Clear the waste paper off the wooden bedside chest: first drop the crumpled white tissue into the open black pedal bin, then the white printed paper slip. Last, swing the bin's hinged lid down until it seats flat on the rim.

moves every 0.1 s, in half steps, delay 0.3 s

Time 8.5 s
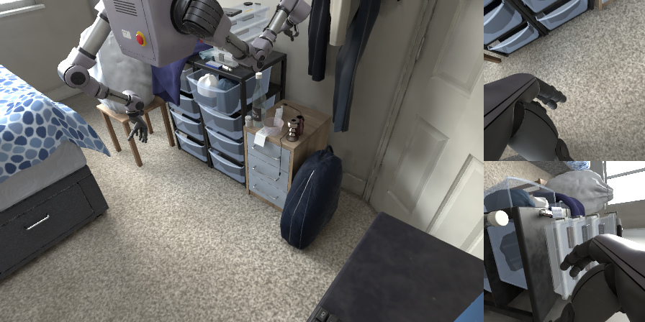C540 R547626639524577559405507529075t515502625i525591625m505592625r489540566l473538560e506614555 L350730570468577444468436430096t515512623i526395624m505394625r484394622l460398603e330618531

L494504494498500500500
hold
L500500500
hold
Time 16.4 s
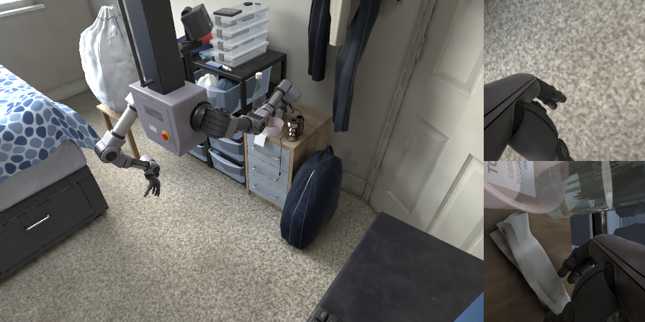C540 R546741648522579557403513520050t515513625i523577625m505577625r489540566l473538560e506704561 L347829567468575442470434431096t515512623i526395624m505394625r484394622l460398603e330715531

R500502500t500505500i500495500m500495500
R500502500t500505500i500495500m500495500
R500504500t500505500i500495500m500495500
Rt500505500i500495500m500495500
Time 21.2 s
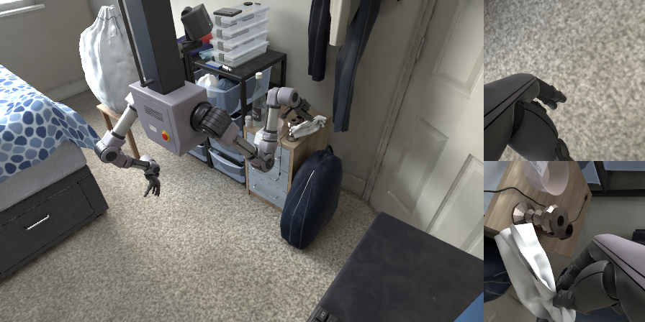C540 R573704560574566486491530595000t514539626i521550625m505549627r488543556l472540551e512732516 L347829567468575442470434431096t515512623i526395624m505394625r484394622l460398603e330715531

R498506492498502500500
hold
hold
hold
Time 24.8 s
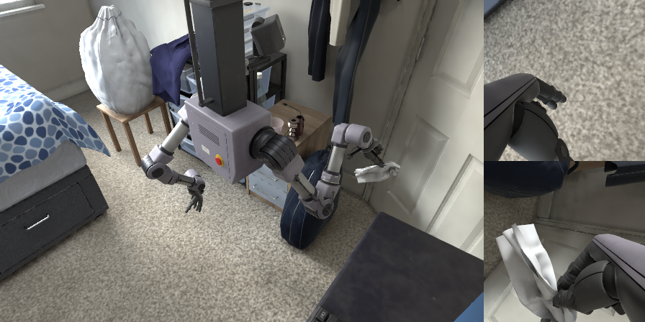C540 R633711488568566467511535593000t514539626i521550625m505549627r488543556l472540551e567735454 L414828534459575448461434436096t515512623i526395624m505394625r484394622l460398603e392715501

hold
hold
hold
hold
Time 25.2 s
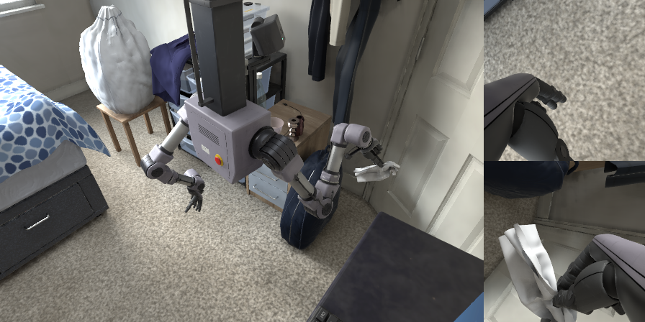C540 R634711487568566467511535593000t514539626i521550625m505549627r488543556l472540551e567735454 L415829534459575448460434436096t515512623i526395624m505394625r484394622l460398603e392715501

hold
hold
hold
hold
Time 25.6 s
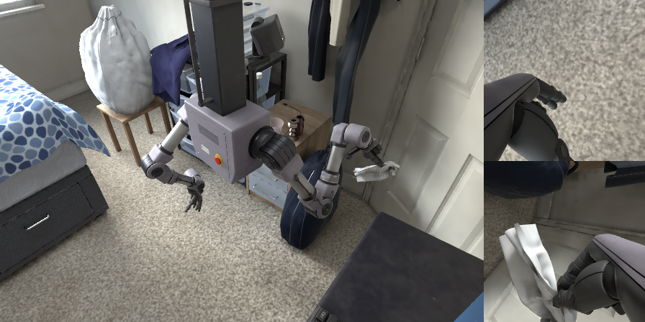C540 R634711487568566467511535593000t514539626i521550625m505549627r488543556l472540551e567735454 L414829534459575448460434436096t515512623i526395624m505394625r484394622l460398603e392715501

hold
hold
hold
R512518488496502503500
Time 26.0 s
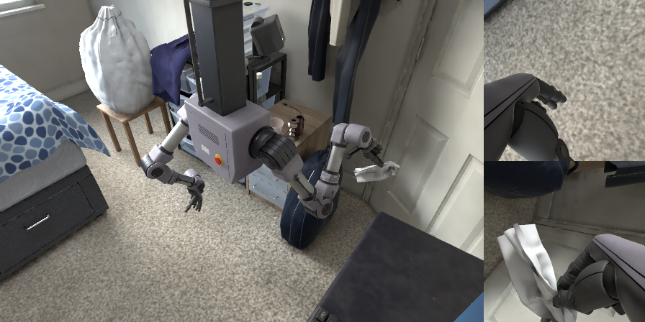C540 R634711487568566467511535593000t514539626i521550625m505549627r488543556l472540551e567735454 L414829534459575448460434436096t515512623i526395624m505394625r484394622l460398603e392715501

R526538473495506505500
R538556454491508508500
R545564443491508508500
R551576434491508508500
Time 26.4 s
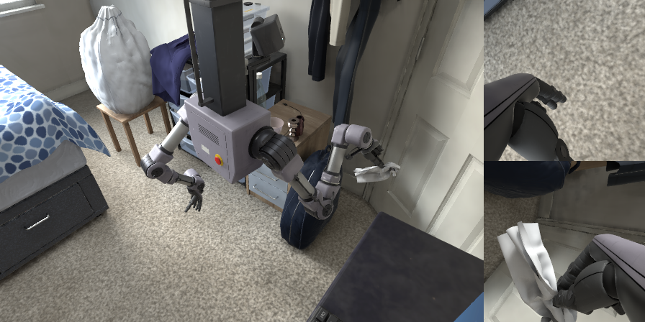C540 R636715485566566465512537592000t514539626i521550625m505549627r488543556l472540551e568734448 L414828535459575448460434436096t515512623i526395624m505394625r484394622l460398603e392715501

R552584428492508510500
R555586421494508511500
R556584419494508511500
R558578416496508511500
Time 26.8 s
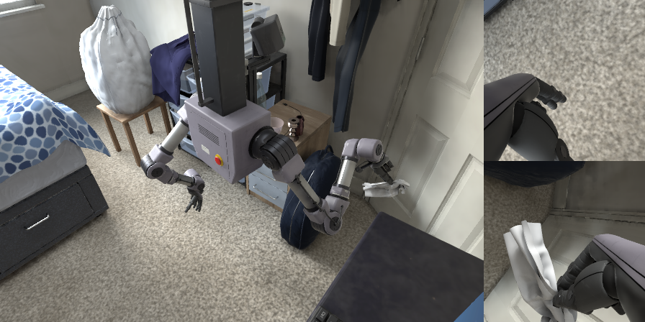C540 R646730472559568456515544588000t514539626i521550625m505549627r488543556l472540551e570729425 L414829534460575448460434436096t515512623i526395624m505394625r484394622l460398603e392715501

R558578414498508511500
R553576413498508511500
R549576410500506510500
R538578406502506510500
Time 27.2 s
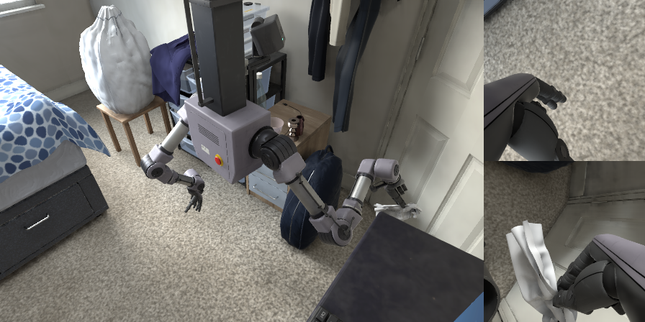C540 R657747454550571450516549586000t514539626i521550625m505549627r488543556l472540551e572719408 L414829534460575448460434436096t515512623i526395624m505394625r484394622l460398603e392715501

R527578402503504508500
R518580397507504507500
R512578398509504504500
R512580398511506502500
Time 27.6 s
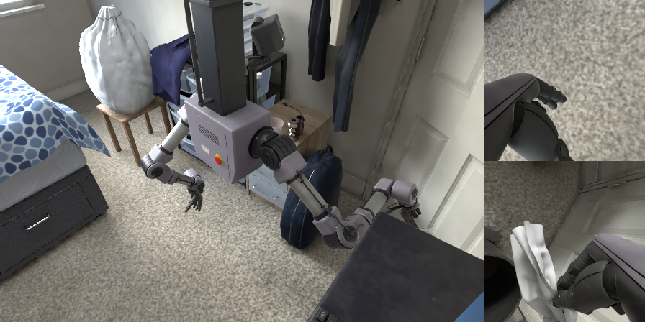C540 R665763435543574448517550585000t514539626i521550625m505549627r488543556l472540551e573713400 L414829534460575448460434436096t515512623i526395624m505394625r484394622l460398603e392715501

R515584404510508498500
R514590420508508497500
R510594441
R501594469502502500500
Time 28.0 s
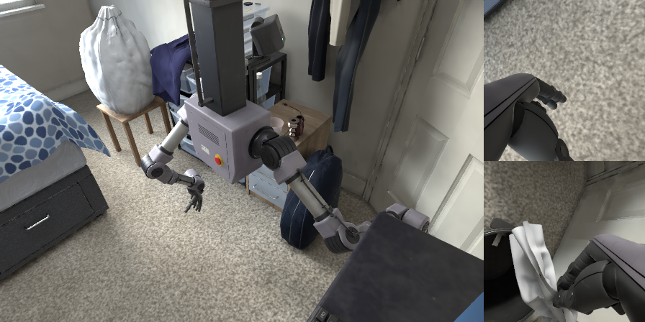C540 R668779414539578452520544587000t514539626i521550625m505549627r488543556l472540551e572709396 L414829534460575448460434436096t515512623i526395624m505394625r484394622l460398603e392715501

R493586495
R490570514500496502500
R491554520
R495530515500498502500
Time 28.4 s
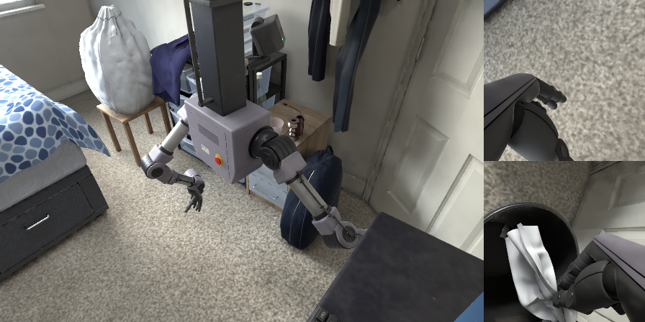C540 R668800406538579452522542588000t514539626i521550625m505549627r488543556l472540551e573717406 L414829534459575448460434436096t515512623i526395624m505394625r484394622l460398603e392715501

hold
hold
hold
hold
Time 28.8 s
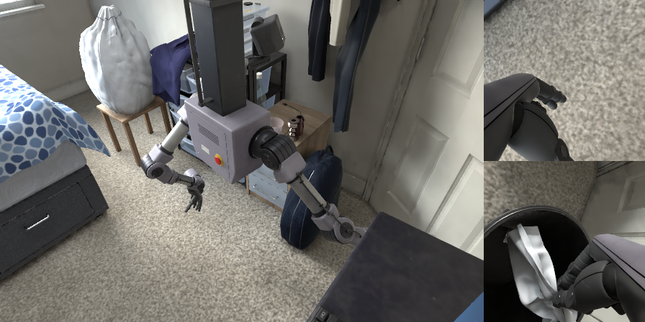C540 R667805409538580453520542588000t514539626i521550625m505549627r488543556l472540551e574721413 L414829534459575448460434436096t515512623i526395624m505394625r484394622l460398603e392715501

hold
hold
R498500500
hold
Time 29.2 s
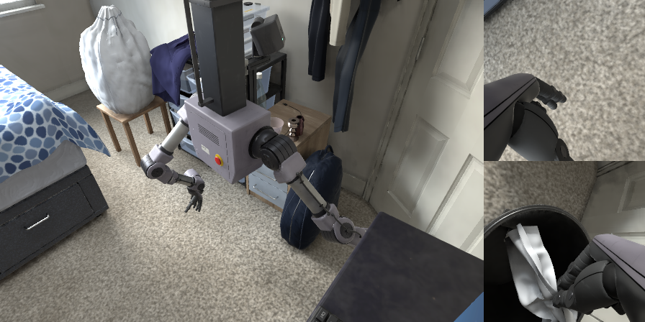C540 R667805409538580453520542588000t514539626i521550625m505549627r488543556l472540551e574721413 L414829534459575448460434436096t515512623i526395624m505394625r484394622l460398603e392715501

hold
hold
hold
hold
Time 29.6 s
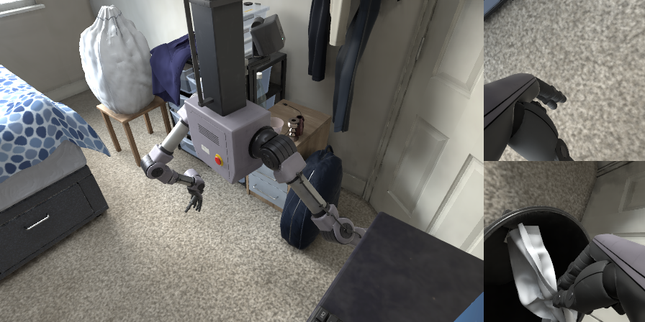C540 R667805409538580453520542588000t514539626i521550625m505549627r488543556l472540551e574721412 L414829534459575448460434436096t515512623i526395624m505394625r484394622l460398603e392715501

hold
hold
hold
hold
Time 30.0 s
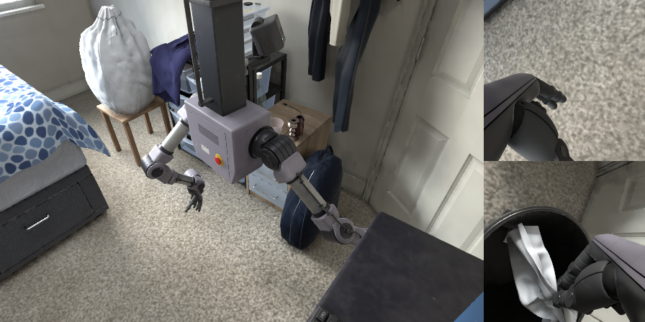C540 R667805409538580453520542588000t514539626i521550625m505549627r488543556l472540551e574721412 L414829534459575448460434436096t515512623i526395624m505394625r484394622l460398603e392715501

hold
R498502502t503521492i499490496m500491494r500500501
Rt502508496i500503500m500502497r500499504l500499503
R497504505t501493498i501513501m500517500r500500506l500499504
R497504505t501486499i502518500m500517500r500498508l501498506
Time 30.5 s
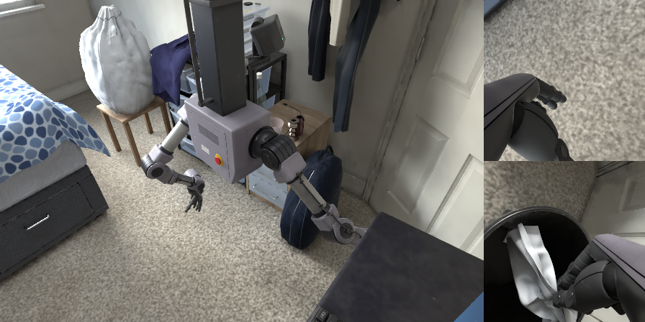C540 R667805409538580453520542588000t514538626i521550625m505549627r488543556l472540551e574721412 L414829534459575448460434436096t515512623i526395624m505394625r484394622l460398603e392715501

R497504505t501484500i502517499m500516500r500498507l501498506
R497504505t500491500i501510499
R497504505
R499502504m500501500
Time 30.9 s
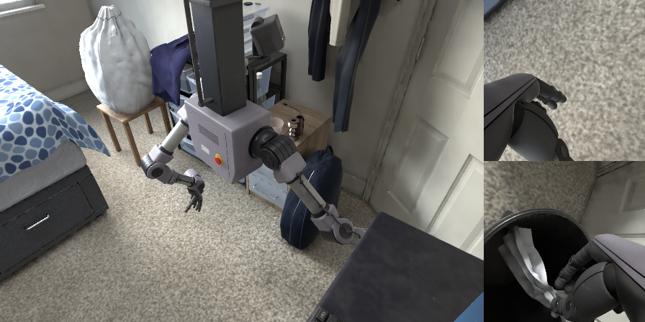C540 R667806410538580453520542588024t515527624i522566626m505566626r489541565l473538558e573721413 L414829534459575448460434436096t515512623i526395624m505394625r484394622l460398603e392715501

R500492502
R500478502
R503464504500504498500
R502454510501508496500
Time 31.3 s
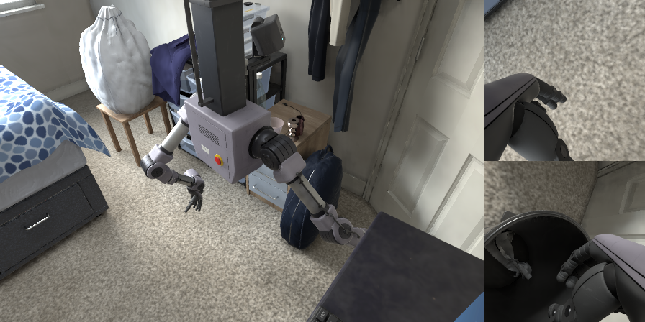C540 R666806411538580453520542588031t515524624i523570625m505570625r489540566l473537560e573722412 L414829534459575448460434436096t515512623i526395624m505394625r484394622l460398603e392715501

R502446522503512493500
R501442536506516491500
R501440551510520488500
R501438559514522485500
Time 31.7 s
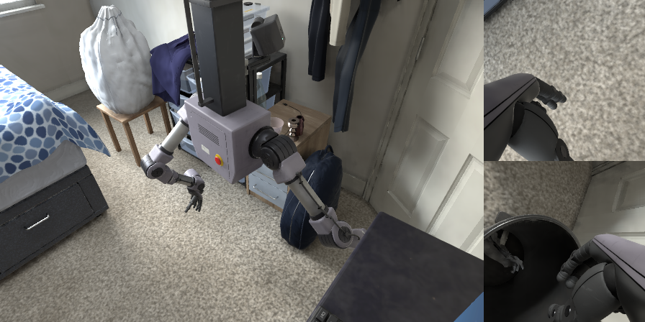C540 R667797413538579452525541588031t515524624i523570625m505570625r489540566l473537560e570719405 L414829534459575448460434436096t515512623i526395624m505394625r484394622l460398603e392715501

R499440563516524485500
R496438570520524484500
R493438572521526482500
R490436571523526480500
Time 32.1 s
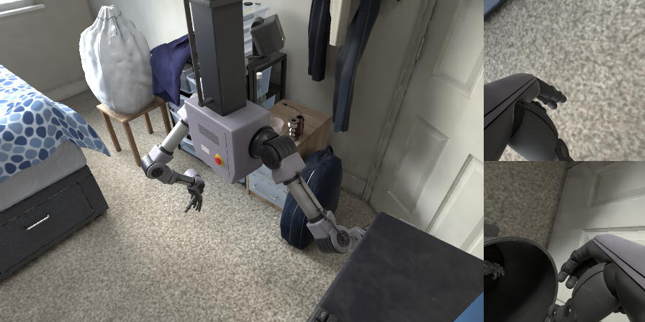C540 R667784424538580453542530585031t515524624i523570625m505570625r489540566l473537560e566718400 L414829534459575448460434436096t515512623i526395624m505394625r484394622l460398603e392715501

R487430572525526479500
R482424570527528479500
R478416569529530479500
R472412568530532476500
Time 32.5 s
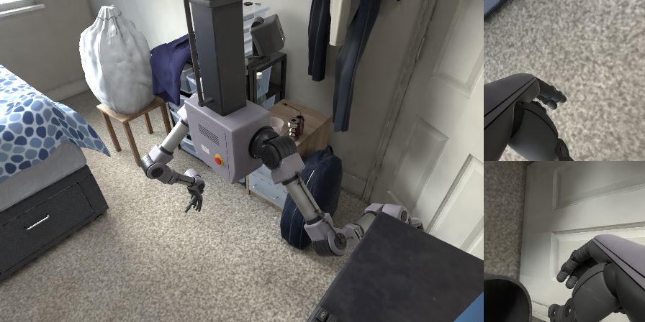C540 R665771439541581459560510579031t515524624i523570625m505570625r489540566l473537560e563718398 L414829534459575448460434436096t515512623i526395624m505394625r484394622l460398603e392715501

R467406565532534476500
R464406559534534476500
R465410553537534477500
R469422542533530482500
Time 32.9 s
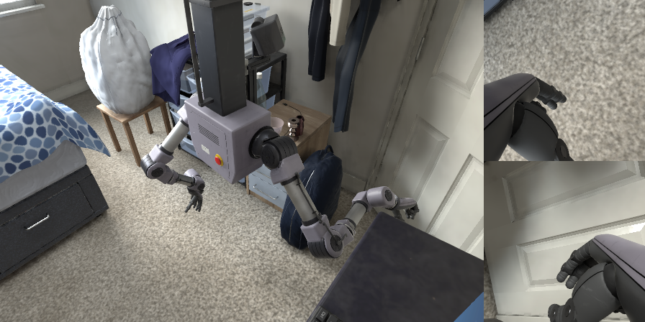C540 R659752453546582467576484563031t515524624i523570625m505570625r489540566l473537560e559721399 L414829534459575448460434436096t515512623i526395624m505394625r484394622l460398603e392715501

R474434535530524486500
R479448528525518491500
R487472517513510496500
R495490505
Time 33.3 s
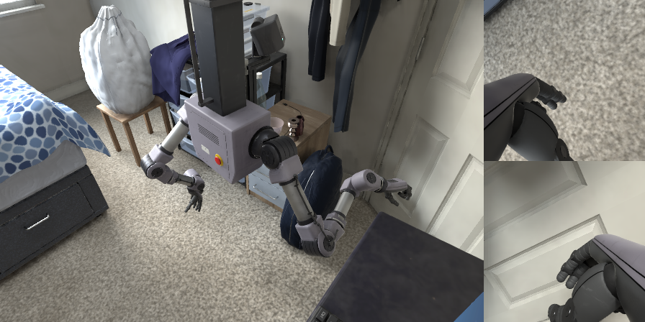C540 R653736463551583477583460539031t515524624i523570625m505570625r489540566l473537560e556728406 L414829534459575448460434436096t515512623i526395624m505394625r484394622l460398603e392715501

hold
hold
hold
hold
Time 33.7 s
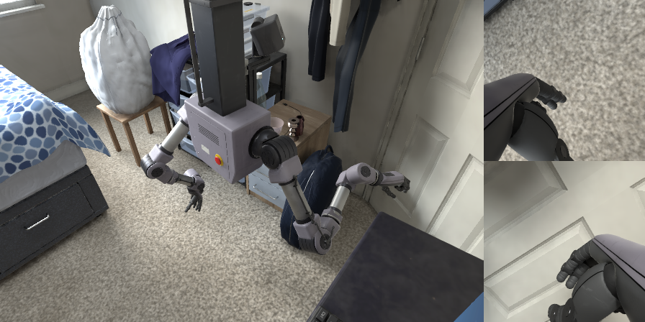C540 R651732465552583480583456533031t515524624i523570625m505570625r489540566l473537560e555731409 L414829534459575448460434436096t515512623i526395624m505394625r484394622l460398603e392715501

R500502500
hold
hold
hold
B499502502
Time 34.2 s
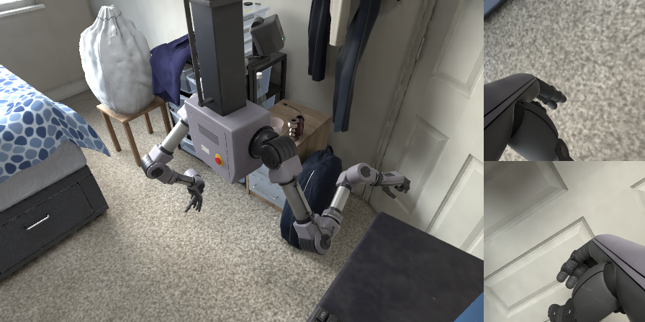C540 R651732465552583480583456533031t515524624i523570625m505570625r489540566l473537560e555730409 L414829534459575448460434436096t515512623i526395624m505394625r484394622l460398603e392715501

B494508509
B487517519
B480525530
B474533539
B468540547
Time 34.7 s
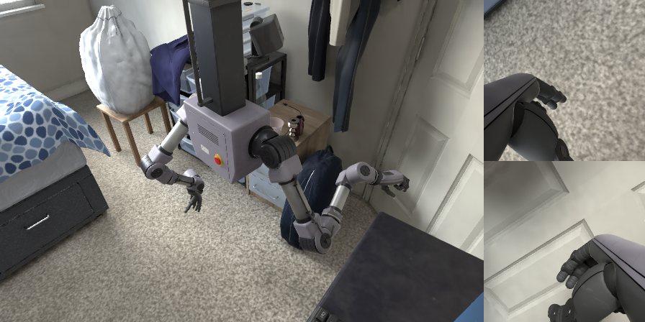C540 R649731470553583481582456535031t515524624i523570625m505570625r489540566l473537560e553730412 L411829533461575447462434435096t515512623i526395624m505394625r484394622l460398603e388715500

B462546555
B458551561
B456553564
R496502498 B455555566
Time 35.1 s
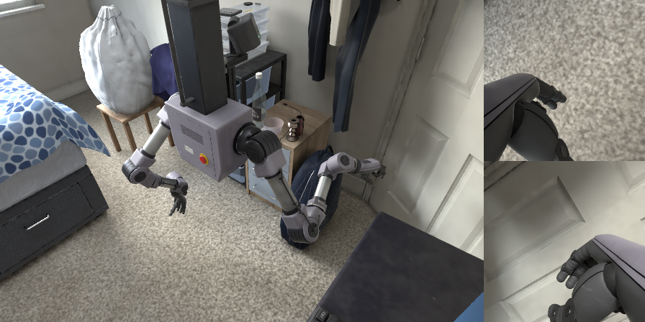C540 R625732499555583489576456547031t515524624i523570625m505570625r489540566l473537560e542731425 L381829526469575441472434430096t515512623i526395624m505394625r484394622l460398603e367715491

B455553565
B455553564
B457551561
B462546556
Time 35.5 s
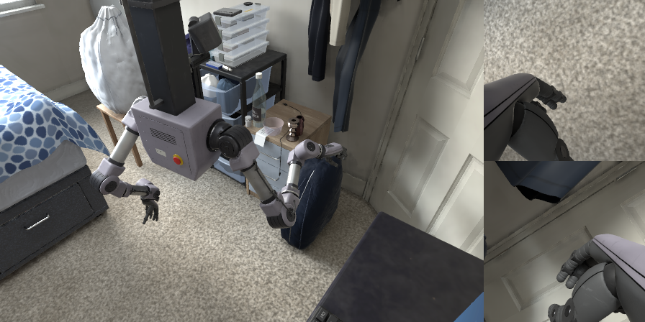C540 R590732530556583499566456561031t515524624i523570625m505570625r489540566l473537560e523731442 L345829510481575437486434426096t515512623i526395624m505394625r484394622l460398603e339715474

B466541550
B472534542
B479527532
B485520524
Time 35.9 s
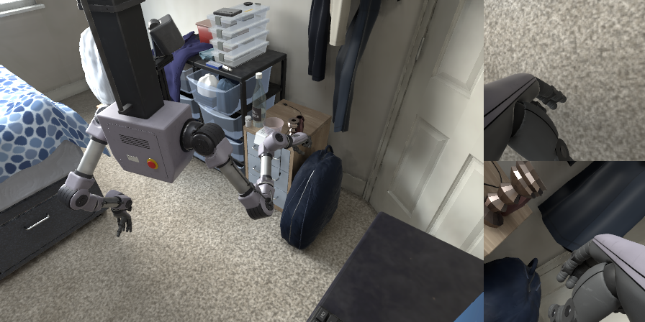C540 R560733548555583507557456570031t515524624i523570625m505570625r489540566l473537560e504731453 L319828494490575435496434425096t515512623i526395624m505394625r484394622l460398603e317715454

B492511513
hold
hold
hold
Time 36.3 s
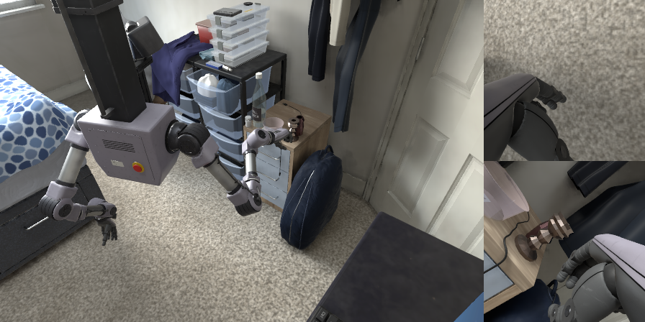C540 R545732556555583511552456574031t515524624i523570625m505570625r489540566l473537560e496731457 L309828484495575434502434425096t515512623i526395624m505394625r484394622l460398603e309715445

hold
hold
hold
hold
